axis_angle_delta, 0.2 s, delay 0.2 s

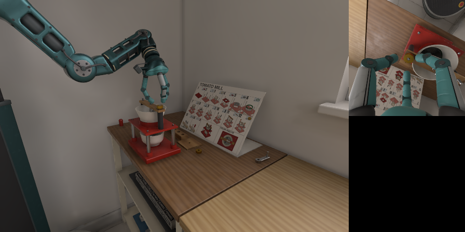R 448 289 259, 15 -5 -99, -63 77 -13, 45, tips 0 -31 152, 27 16 152, -27 15 152. Base. Camera 662 -374 420, -22 92 -32, 97 23 -1

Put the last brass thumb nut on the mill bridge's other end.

position: 0.6 0.0 1.4; rotation: -0.14 0.09 0.99 10.9; gripper: 4.6; thumb: 0.0 -0.1 0.0; index: 0.0 0.0 0.0; middle: 0.0 0.0 0.0
base: 0.0 0.0 0.0
